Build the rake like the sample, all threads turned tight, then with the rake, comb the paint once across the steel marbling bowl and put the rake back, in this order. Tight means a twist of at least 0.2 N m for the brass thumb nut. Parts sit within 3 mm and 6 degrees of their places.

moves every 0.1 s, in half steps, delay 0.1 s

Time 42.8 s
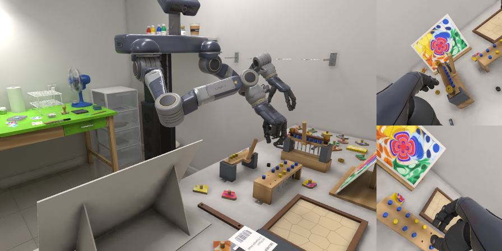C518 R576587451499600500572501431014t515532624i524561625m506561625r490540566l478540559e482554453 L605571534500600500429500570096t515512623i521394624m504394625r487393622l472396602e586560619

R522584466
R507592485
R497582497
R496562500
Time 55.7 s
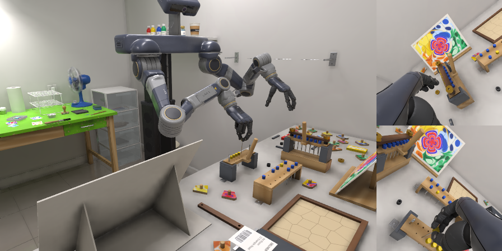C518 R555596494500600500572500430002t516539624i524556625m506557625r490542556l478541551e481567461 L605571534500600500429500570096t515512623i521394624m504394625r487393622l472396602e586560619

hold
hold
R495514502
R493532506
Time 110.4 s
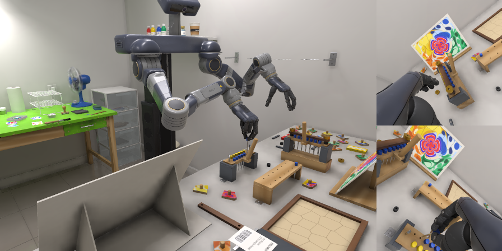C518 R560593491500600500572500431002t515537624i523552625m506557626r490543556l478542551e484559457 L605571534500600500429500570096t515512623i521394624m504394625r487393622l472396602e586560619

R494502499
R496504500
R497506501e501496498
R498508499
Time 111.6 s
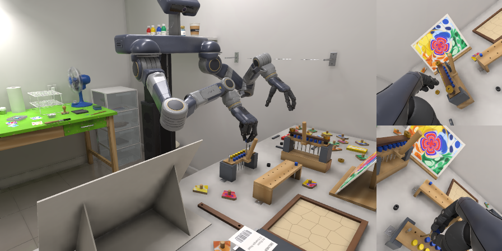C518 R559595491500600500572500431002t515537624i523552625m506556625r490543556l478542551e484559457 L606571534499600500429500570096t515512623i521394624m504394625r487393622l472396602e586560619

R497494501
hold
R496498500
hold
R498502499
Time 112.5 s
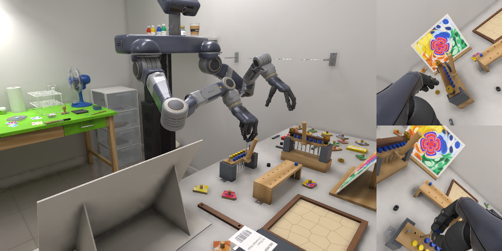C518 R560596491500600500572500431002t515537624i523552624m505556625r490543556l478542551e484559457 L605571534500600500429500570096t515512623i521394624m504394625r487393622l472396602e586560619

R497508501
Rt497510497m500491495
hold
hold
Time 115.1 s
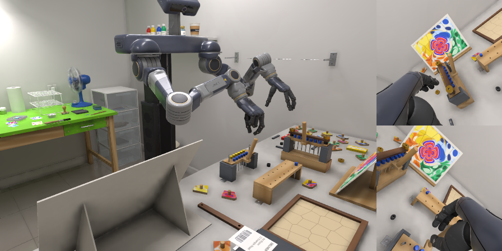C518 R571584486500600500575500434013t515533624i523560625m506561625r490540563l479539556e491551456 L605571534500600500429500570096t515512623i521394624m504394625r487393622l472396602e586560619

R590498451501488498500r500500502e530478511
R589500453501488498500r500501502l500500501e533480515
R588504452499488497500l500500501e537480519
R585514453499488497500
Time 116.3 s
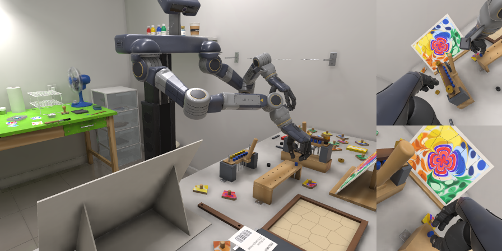C518 R604610469500600500584500446013t515533624i523561626m506561625r490540566l478539560e504554469 L605570534500600500429500570096t515512623i521394624m504394625r487393622l472396602e586560619

R497516501
hold
R496498498
hold
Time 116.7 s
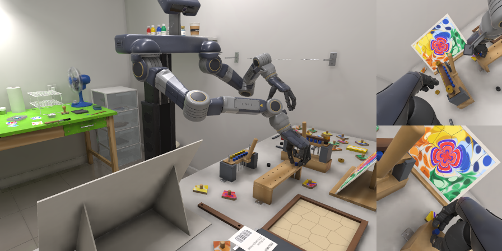C518 R604612469500600500584500446013t515533624i523561626m506561625r490540566l478539560e504555469 L606571534500600500429500570096t515512623i521394624m504394625r487393622l472396602e586560619

hold
hold
Rt500504500i501495500m500495500
hold
Rt500504500i500494500m500495500
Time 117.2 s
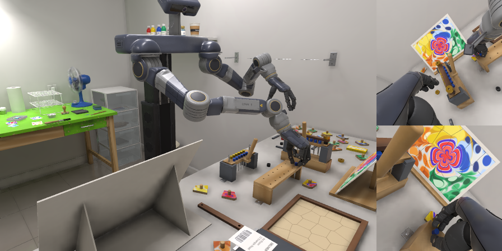C518 R604612469500600500584500446007t515535624i524557626m507558625r490540566l478539560e504555469 L606571534500600500429500570096t515512623i521394624m504394625r487393622l472396602e586560619

Rt500504500i500494500m500495500
Rt500501500i499498500m500499500
R497500501t501505498i499498498m500498498r500500499l501500499
R497500501t501510496i499497498m499496497r500500497l501500497
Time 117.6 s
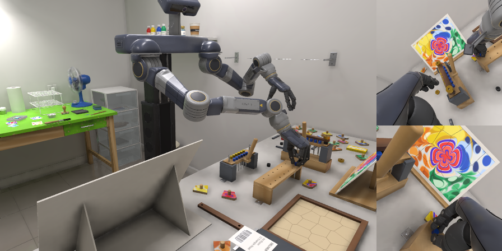C518 R604612469500600500584500446005t515535625i524554626m507556626r490540566l479539559e504555469 L605571534500600500429500570096t515512623i521394624m504394625r487393622l472396602e586560619

Rt502512496i499496498m499495497
R497486501i499495498r500500497l501500497
R496466500t501509497m500494498r500500497l501500498
R496440498l500500498
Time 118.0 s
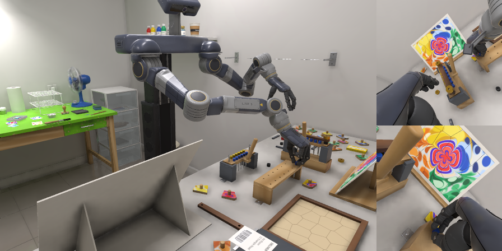C518 R604608469500600500584500446002t515538624i524554625m506556625r490540561l479539555e504554468 L606571534499600500429500570096t515512623i521394624m504394625r487393622l472396602e586560619

R498416499r500500497l500500498e505462485
R491404505e505454480
R479400512500502500500t500509497r500501497l500501498
R456420524500506500500
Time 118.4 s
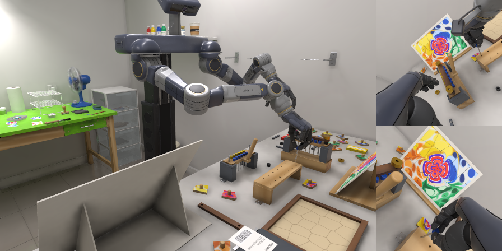C518 R602587471501600500583499445002t515538624i524554625m506556625r490541558l479540553e503546464 L606571534499600500429500570096t515512623i521394624m504394625r487393622l472396602e586560619

R428454542500510500500
R410482554500512500500r500501498l500501498
R404496557501514503500e467518481
R403500559501514503500e472516485
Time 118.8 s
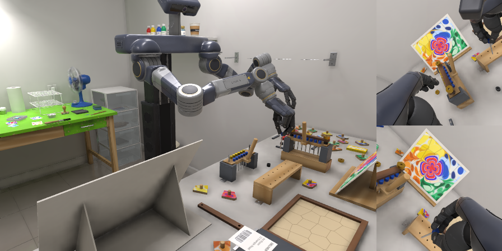C518 R585583481501600500579499438002t515538624i524554625m506556625r490541557l478541551e496548459 L605570534499600500429500570096t515512623i521394624m504394625r487393622l472396602e586560619

R403502559499512502500m500494497r499502499e475520491
R409510555500512500500e479526497
R419524549502512501500e481530503
R442538535501508503500
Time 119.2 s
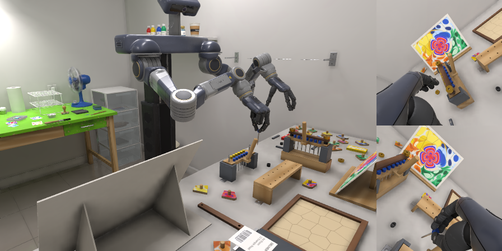C518 R565587493501600500572499431002t515538624i524554625m507556625r490543556l478541551e491553458 L605570534500600500429500570096t515512623i521394624m504394625r487393622l472396602e586560619

R470548517
R489540504
R497520501
hold
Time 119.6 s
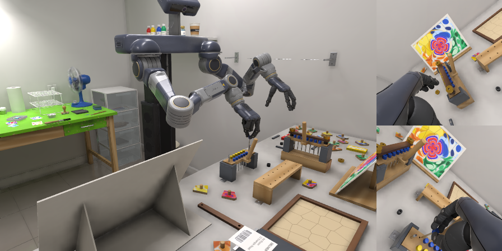C518 R563593494500600500572500430002t515538624i524554625m507556625r490543556l478541551e489558459 L606571534499600500429500570096t515512623i521394624m504394625r487393622l472396602e586560619

hold
hold
R498500495
R498500490
R497502492
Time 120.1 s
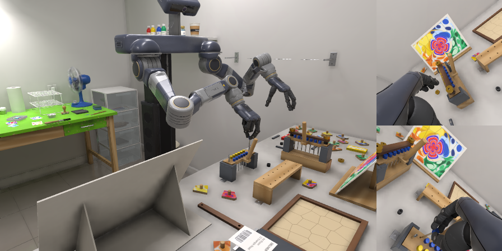C518 R563593493500600500572500431002t515538624i524554625m507556625r490543556l478541551e488558458 L605571534500600500429500570096t515512623i521394624m504394625r487393622l472396602e586560619

R496504498
R497506501
R497508501
R497508501
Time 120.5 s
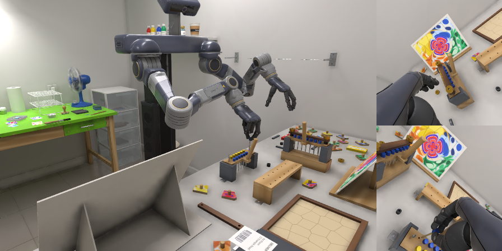C518 R563595493500600500572500431002t515538624i524554625m507556625r490543556l478541551e488559458 L605571534500600500429500570096t515512623i521394624m504394625r487393622l472396602e586560619

R498508499
hold
hold
R497494501
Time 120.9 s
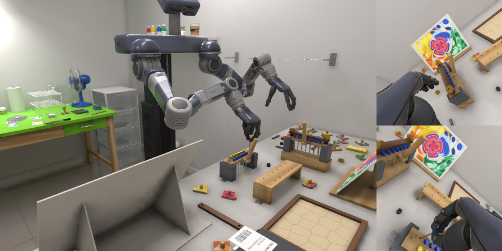C518 R563596493500600500572500431002t515538624i524554625m507556625r490543556l478541551e487559459 L605570534500600500429500570096t515512623i521394624m504394625r487393622l472396602e586560619

R497486501
R497486501
hold
hold
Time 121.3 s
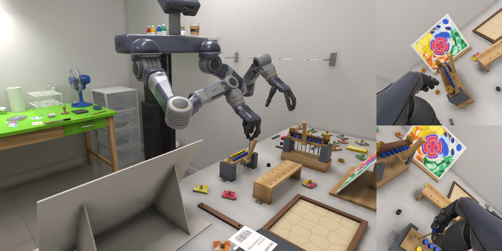C518 R563594493500600500572500431002t515538624i524554625m507556625r490543556l478541551e488558459 L605571534499600500429500570096t515512623i521394624m504394625r487393622l472396602e586560619

Rt499509497i499497499m499494497
hold
R497500501
R498502504
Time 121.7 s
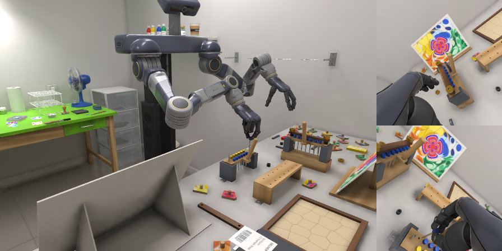C518 R563594493500600500572500431002t514538624i524554625m506556625r490543556l478541551e488558459 L605571534500600500429500570096t515512623i521394624m504394625r487393622l472396602e586560619

R498502504
R497504501e501496498
R497506501
R497506501
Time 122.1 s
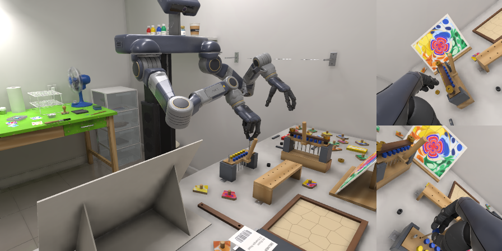C518 R563595494500600500572500431002t514538624i524554625m506556625r490543556l478541551e488558459 L605571534500600500429500570096t515512623i521394624m504394625r487393622l472396602e586560619

R497508501
R498508499
hold
hold
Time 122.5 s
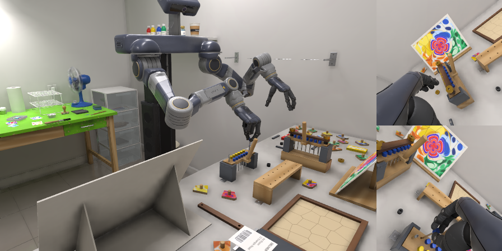C518 R563596494500600500572500431002t514538624i524554625m506556625r490543556l478541551e488559459 L605570534500600500429500570096t515512623i521394624m504394625r487393622l472396602e586560619

hold
R496496500
R496488500
R497488501t499507498i499497499
Rt499505499i499498500m500496498
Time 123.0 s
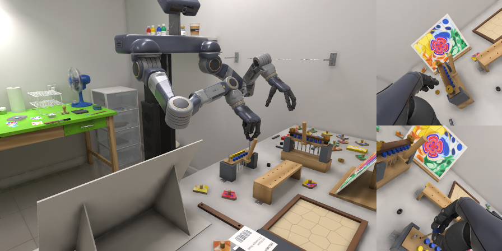C518 R563594494500600500572500431003t514537624i524554625m506556625r490543556l478541551e488558459 L606571534499600500429500570096t515512623i521394624m504394625r487393622l472396602e586560619

hold
hold
R499500502t500506498i500498499
R500500504
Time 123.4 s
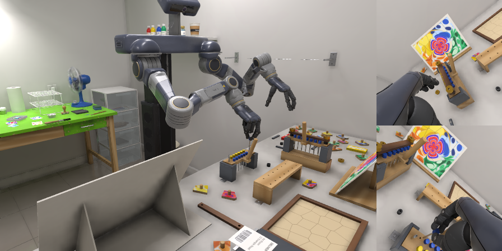C518 R564594494500600500572500431003t514537624i524554625m506556625r490543556l478541551e489558459 L605570534500600500429500570096t515512623i521394624m504394625r487393622l472396602e586560619

R498502504
R497504501
R498506499
R498506499
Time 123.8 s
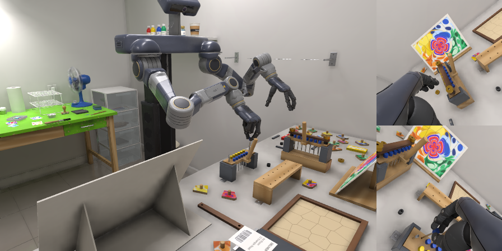C518 R564595494500600500572500431003t514537624i524554625m506556625r490543556l478541551e489559459 L605571534500600500429500570096t515512623i521394624m504394625r487393622l472396602e586560619

R496508498
R496508500
hold
hold
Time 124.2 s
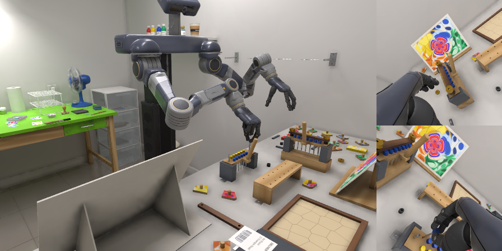C518 R564597494500600500572500431003t514537624i524554625m506556625r490543556l478541551e488559459 L605571534500600500429500570096t515512623i521394624m504394625r487393622l472396602e586560619

R498498499
hold
hold
hold
R497514503
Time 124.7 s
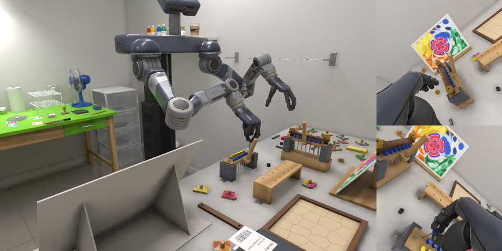C518 R564597494500600500572500431003t514537624i524554625m506556625r490543556l478541551e488559459 L605571534500600500429500570096t515512623i521394624m504394625r487393622l472396602e586560619

R496530505e495508502
R494542504e490512502
R495544502e489518506
R496540500e490518507
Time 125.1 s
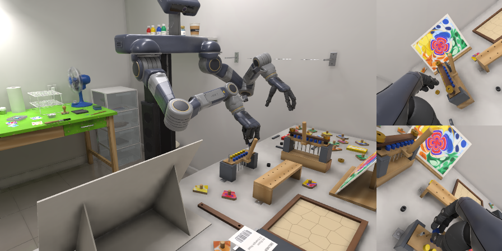C518 R563604495500600500572500431003t514537624i524554625m506556625r490543556l478541551e486562460 L605571534500600500429500570096t515512623i521394624m504394625r487393622l472396602e586560619

R497530501e494512504
R497516501
hold
hold
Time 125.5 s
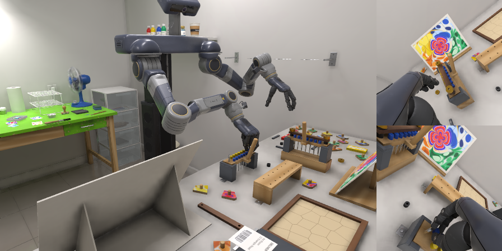C518 R563609495500600500572500431003t514537624i524554625m506556625r490543556l478541551e486564461 L605571534500600500429500570096t515512623i521394624m504394625r487393622l472396602e586560619

hold
hold
Li501500500r500508501l500501501
Li502500500m501500500r500538496l502520507
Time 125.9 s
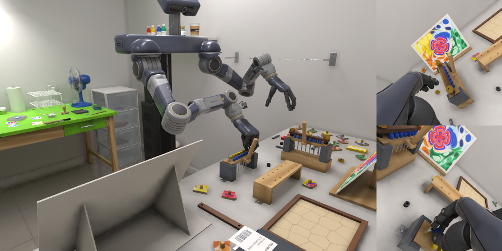C518 R563609495500600500572500431003t514537624i524554625m506556625r490543556l478541551e485564461 L605571534500600500429500570096t515512623i521394624m504394625r488395622l472396602e586560619

Li502500500m502500500r502563471l505552498
Lr502554450l507562471
Lr502526451l505541452
Lr501505473l502513464
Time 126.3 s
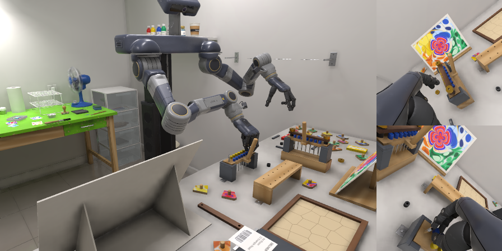C518 R563609495500600500572500431003t514537624i524554625m506556625r490543556l478541551e485564461 L605571534500600500429500570096t515512623i523394624m506394625r489459584l478457589e586560619

Ll500500482
Lr501500498
Rt500503499m500498499 L501506507t500492501i501511501m500508500r500499498
R497496501t500499500i500499500m500499500 L508518517500498500500t500488501i501515501m500512500
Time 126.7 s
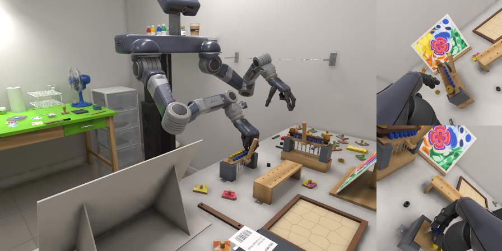C518 R563609495500600500572500431003t514537624i524554625m506556625r490543556l478541551e485564461 L606571534500600500429500570096t515512623i523395624m506394625r490460567l478461561e585561620

R497492501t500498500i500502500m500501500 L518534532500494500500t500488501i500513500m500512500r500500499
R497488501t500497500i500503500m500503500 L526550545500492500500t500488500i500511500m500512500
R498478499t500497500i500504500m500504500 L533560554501492498500t500487500i500512500m500512500
R498462499i500503500 L536566560501492498500t500487500i500513500m500512500e433536542
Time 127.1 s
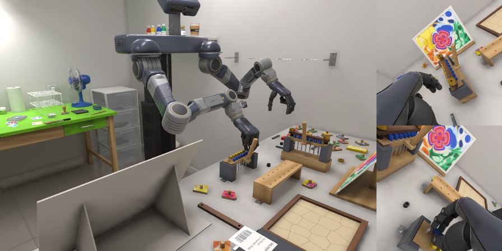C518 R563607495500600500572500431009t514534624i524557625m506559625r490543556l478541551e486563460 L612581543500600500425500567065t515494624i524415625m506412625r490460566l478462560e575569627

R505448502500494500500i500504500r500498504l500500502 L537568563500490500500t500488500i500512500m500512500e433532538
R519442506500486500500t501500500m500501500r500499503l500499503 L537568563500490500500t500489500i500511500m500512500e433532527
R533458509500476500500t501500500r500498507l501498506 L537568563501490498500t500490500i500505500m500511500e436530519
R544490509500470500500i500501500r500500504 L538570561501490498500t500493500i500504500m500505500e443526514
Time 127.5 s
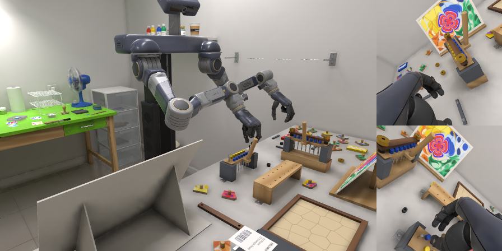C518 R566597496500600500577500436013t514533624i524560625m506561625r490542559l478541553e490557459 L619595555499600500421500562039t515481624i524428625m506425625r490460566l478462560e560575633

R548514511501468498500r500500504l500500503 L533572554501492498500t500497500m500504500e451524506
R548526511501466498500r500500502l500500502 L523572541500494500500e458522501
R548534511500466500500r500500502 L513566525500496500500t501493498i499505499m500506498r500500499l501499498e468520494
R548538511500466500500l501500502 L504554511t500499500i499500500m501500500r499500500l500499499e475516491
